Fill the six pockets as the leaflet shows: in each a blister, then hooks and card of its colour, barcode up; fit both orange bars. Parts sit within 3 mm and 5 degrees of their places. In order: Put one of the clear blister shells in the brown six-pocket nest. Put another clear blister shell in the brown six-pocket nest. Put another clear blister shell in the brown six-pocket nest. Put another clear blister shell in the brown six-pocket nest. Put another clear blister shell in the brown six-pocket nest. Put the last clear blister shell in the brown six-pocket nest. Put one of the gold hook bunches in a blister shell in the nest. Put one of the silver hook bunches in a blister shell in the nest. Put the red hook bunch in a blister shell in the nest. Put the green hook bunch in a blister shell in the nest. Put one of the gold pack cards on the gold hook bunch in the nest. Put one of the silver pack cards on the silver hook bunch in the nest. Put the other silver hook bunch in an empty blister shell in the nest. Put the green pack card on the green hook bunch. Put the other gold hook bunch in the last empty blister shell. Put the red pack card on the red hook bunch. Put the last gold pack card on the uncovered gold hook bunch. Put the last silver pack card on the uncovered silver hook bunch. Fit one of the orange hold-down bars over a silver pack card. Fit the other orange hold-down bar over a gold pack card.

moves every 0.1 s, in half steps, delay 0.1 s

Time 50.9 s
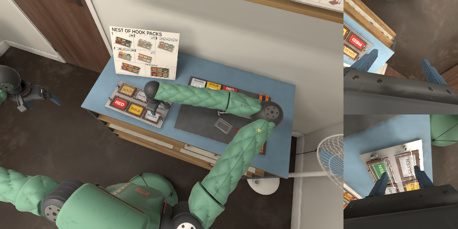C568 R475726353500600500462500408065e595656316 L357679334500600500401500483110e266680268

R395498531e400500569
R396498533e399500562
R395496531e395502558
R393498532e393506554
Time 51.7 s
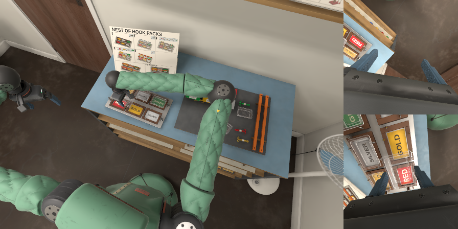C568 R432727366500600499462500408065e556655336 L357679334500600500401500483110e267680268

R438518518
R467518510
R490510503
hold
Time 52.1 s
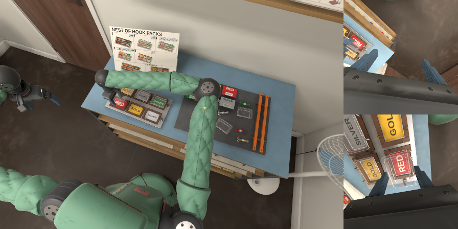C568 R420731369500600500462500408065e542658340 L357679334500600500401500483110e267679268

hold
hold
R501506497
R502516499
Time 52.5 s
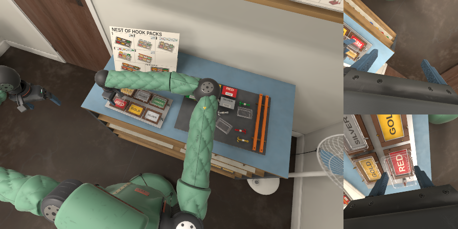C568 R420731369500600500462500408065e542659341 L357678334500600500401500483110e267679268

R502526499
R501530497
R501532497500502500500
R501526497e489518505
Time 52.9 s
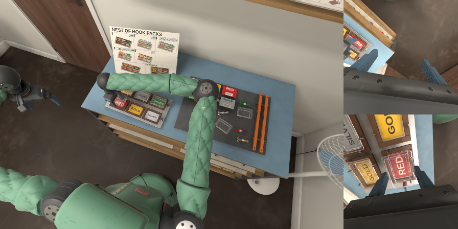C568 R420737369500600500462500408065e542662341 L357679334500600500401500483110e267679268

R503520496
R503514496
R502508499
R502504499500500500509
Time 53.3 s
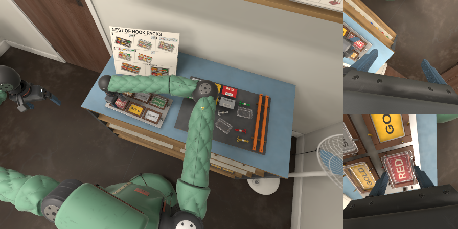C568 R420742369500600500461500408065e541664342 L357678334500600500401500483110e267679268

hold
hold
hold
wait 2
R501482497
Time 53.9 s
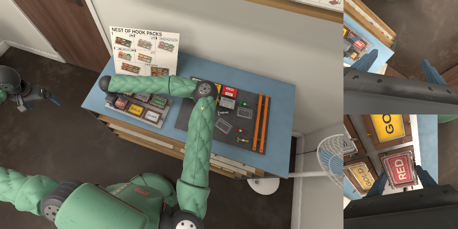C568 R420742369500600500461500408074e541664342 L357679334500600500401500483110e267679268

R504466498
R517442494
R538426487e529464486
R569434481502502499500e558464477
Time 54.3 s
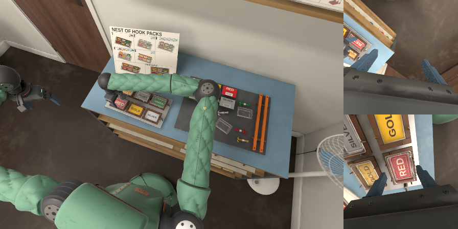C568 R422734369500600500461500408074e543662341 L357679334500600500401500483110e267679268

R594454477500504500500e582480472
R605476473500506500500e592496469
R605490473500506500500e590498465
R606496471500506500500e593506462
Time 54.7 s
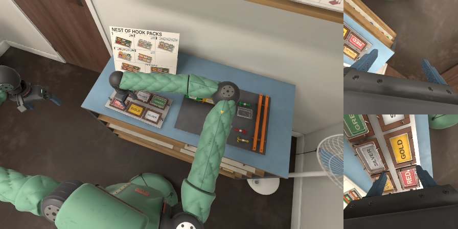C568 R442726364500600501458501409074e561655334 L357678334500600500401500483110e267679268

R608498470500506500500e593508457
R608498470497506499500e589510455
R609496472497504499500e588506448
R609498472500504500500e588512444
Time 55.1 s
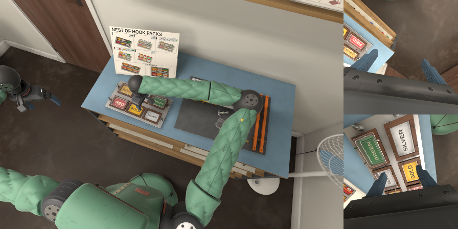C568 R467726358500600500454500411074e587655321 L357678334500600500401500483110e266680268

R609498472500506500500e590514439
R609498472499506498500e584510435
R607498473499506498500e578512433
R607498473499506498500e578516429
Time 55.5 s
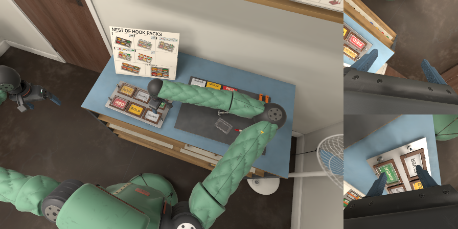C568 R490726353500600501450501413074e607657306 L357678334500600500401500483110e266680268

R609496472500506500500e579518422
R608496470500504500500e573518418
R606498471500504500500e567518416
R606498471499506498500e565524416
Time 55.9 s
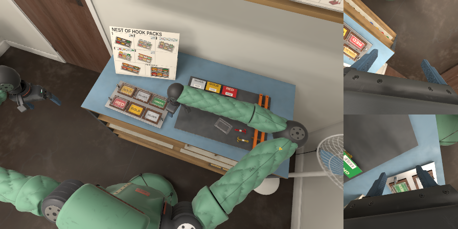C568 R513726347500600501447501415074e625660287 L357678334500600500401500483110e266680268

R607498473499506498500e559522414
R607498473500506500500e553522410
R607498473500506500500e550524408
R607498472500506500500e545528408
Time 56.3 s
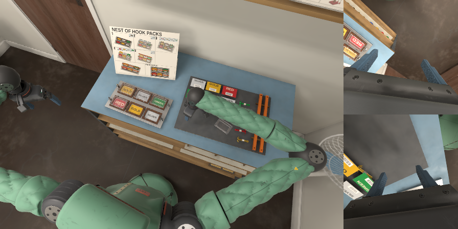C568 R536726342500600501444500417074e638665266 L357679334500600500401500483110e266680267

R609498472499506498500e541528408
R609498472499506498500e536528408
R604500472e531528410
R606504471500504500500e527532408
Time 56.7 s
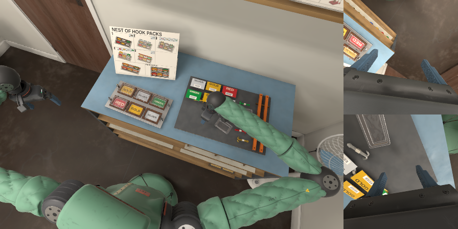C568 R557726337500600501441500420074e645670250 L357678334500600500401500483110e266680267

R607510473500506500500e521532413
R601522473e515530423
R585532477501504497500
R551534485
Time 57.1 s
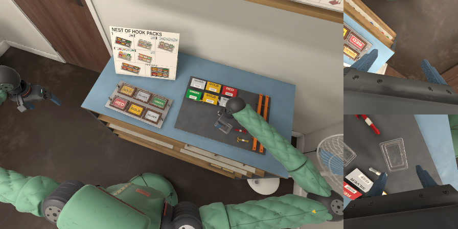C568 R578730332500600500438500421074e650677229 L357678334500600500401500483110e266680268

R524530494
R508516498500500500500
hold
hold
